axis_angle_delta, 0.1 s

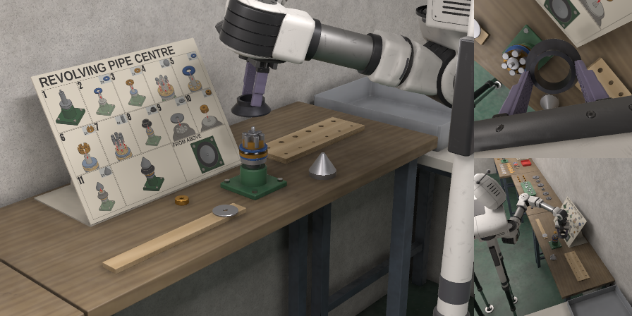R 673 33 1036, 10 16 -98, 85 -52 0, 59. Base. Camera -402 1193 1524, 65 -67 -37, -72 -69 -2

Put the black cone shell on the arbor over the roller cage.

position: -3.7 3.6 0.3; rotation: 0.00 -0.01 1.00 9.5; gripper: 4.9
base: 0.0 0.0 0.0
